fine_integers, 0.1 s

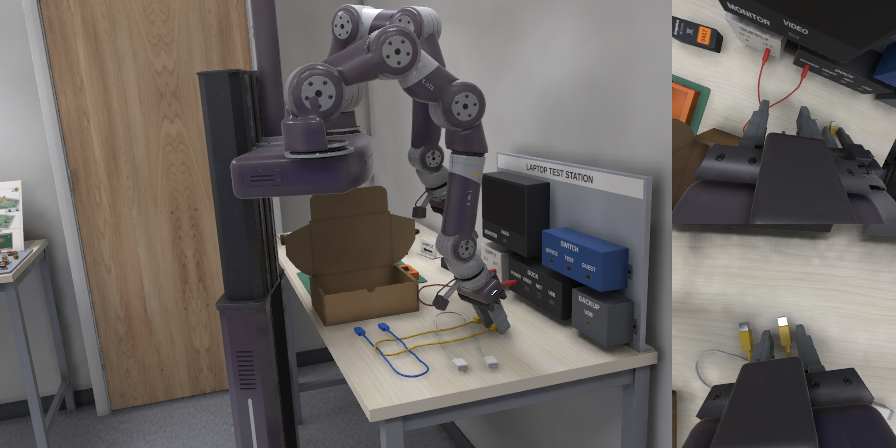R 396 -59 17, 38 27 -89, 59 -81 0, 34. L 351 103 177, 38 26 -89, 52 -85 -2, 42. Base. Camera 219 -1294 540, -12 97 -22, 99 11 -7
39635,-5861,1711,-27737,-8961,-6835,3359,35094,10318,17707,-28069,-7871,-6798,4153,0,0,0

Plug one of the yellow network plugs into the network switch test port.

39622,-5825,1340,-27737,-8955,-6795,3352,35196,10298,17644,-28072,-7872,-6786,4153,1,1,0
